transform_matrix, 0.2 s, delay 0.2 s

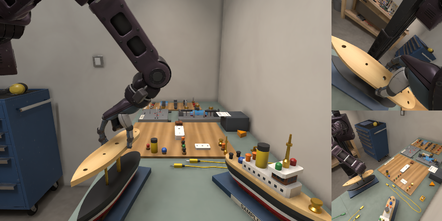R 175 -470 156, -6 -1 -100, -39 92 1, 53, tips 13 6 105, 20 72 105, 5 72 105, -9 35 47, -18 35 43. Base. Camera -110 -840 357, 77 58 -26, 60 -80 -1
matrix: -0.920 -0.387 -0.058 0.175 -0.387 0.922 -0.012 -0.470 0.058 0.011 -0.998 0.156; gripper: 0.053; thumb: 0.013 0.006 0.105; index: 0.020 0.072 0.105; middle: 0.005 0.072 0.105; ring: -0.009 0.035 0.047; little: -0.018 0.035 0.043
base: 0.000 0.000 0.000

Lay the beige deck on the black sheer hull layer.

matrix: -0.921 -0.388 0.018 0.173 -0.388 0.922 0.020 -0.471 -0.024 0.011 -1.000 0.147; gripper: 0.038; thumb: 0.015 0.036 0.100; index: 0.019 0.057 0.104; middle: 0.005 0.057 0.103; ring: -0.009 0.036 0.047; little: -0.018 0.034 0.043
